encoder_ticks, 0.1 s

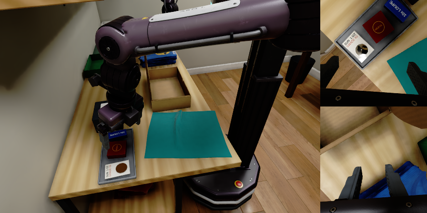R joints 106 74 -124 139 -64 -23 75, 348 -236 141, 26 5 -96, 93 -27 24, 37. L joints 110 82 -120 103 -66 4 73, 455 407 158, 19 -14 -97, -61 -79 -1, 110. Torso joints 777. Base. Camera 316 790 548, 5 -79 -62, -100 -2 -6
3253,2884,637,3634,1320,1786,2902,37,3295,2984,685,3225,1295,2092,2879,110,777,0,0,2048

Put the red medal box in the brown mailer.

3253,2884,637,3633,1320,1787,2902,37,3261,2903,673,3182,1314,2100,2793,96,777,0,0,2048
